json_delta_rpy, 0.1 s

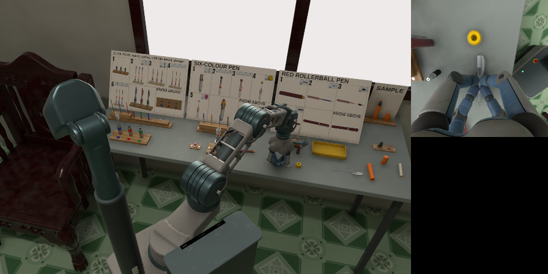R 228 -641 18, 0 0 -100, 6 100 0, 9, tips 0 -14 157, 14 0 156, 0 14 156, -14 0 157. Base. Camera -492 251 1181, 61 -42 -68, -57 -82 -1

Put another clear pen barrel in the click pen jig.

{"arm": {"position": {"x": -0.1, "y": -0.3, "z": 1.2}, "grip": 0.00}}
